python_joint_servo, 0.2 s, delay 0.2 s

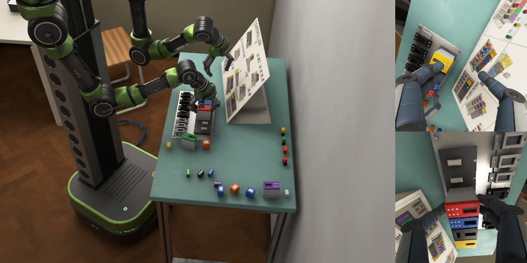R joints -46 12 99 -5 -71 -159, 436 160 68, -8 12 -99, -88 -47 2, 49, tips 0 -31 144, 12 35 146, -12 35 146. L joints 9 -6 136 -27 -98 -147, 401 324 153, 0 0 -100, 59 81 0, 63, tips 0 41 145, 12 -40 146, -12 -40 146. Torso joints 640. Base. Camera 1104 -943 1303, -37 58 -73, 84 54 1
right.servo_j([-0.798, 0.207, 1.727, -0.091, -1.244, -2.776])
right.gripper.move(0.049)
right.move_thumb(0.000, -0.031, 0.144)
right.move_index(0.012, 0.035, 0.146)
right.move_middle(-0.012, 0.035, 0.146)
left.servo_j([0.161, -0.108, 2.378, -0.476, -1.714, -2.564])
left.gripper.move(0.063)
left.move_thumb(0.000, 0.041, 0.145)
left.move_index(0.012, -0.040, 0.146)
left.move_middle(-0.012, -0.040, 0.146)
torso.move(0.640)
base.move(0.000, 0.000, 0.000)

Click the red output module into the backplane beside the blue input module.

right.servo_j([-0.798, 0.204, 1.725, -0.091, -1.241, -2.775])
right.gripper.move(0.035)
right.move_thumb(0.000, 0.001, 0.131)
right.move_index(0.012, 0.007, 0.139)
right.move_middle(-0.012, 0.006, 0.139)
left.servo_j([0.162, -0.105, 2.377, -0.475, -1.718, -2.566])
torso.move(0.639)
